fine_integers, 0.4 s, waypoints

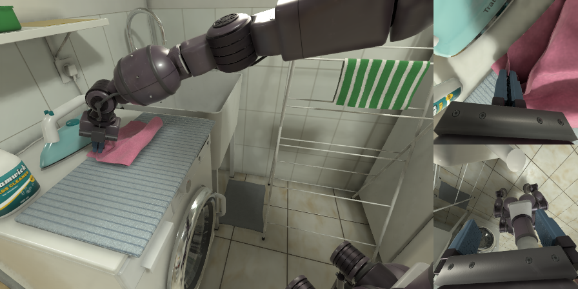R 453 73 1070, 0 0 -100, 0 -100 0, 94. L -513 739 896, -35 24 -91, 89 -21 -40, 3. Camera -451 108 1260, 39 72 -58, 87 -49 -2
45327,7294,106966,-31414,15,15,9400,-51349,73909,89610,-21637,-16533,1913,307

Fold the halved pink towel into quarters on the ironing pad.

45330,7305,106962,-31416,14,7,9400,-51737,73891,89407,-21637,-16472,1928,1391
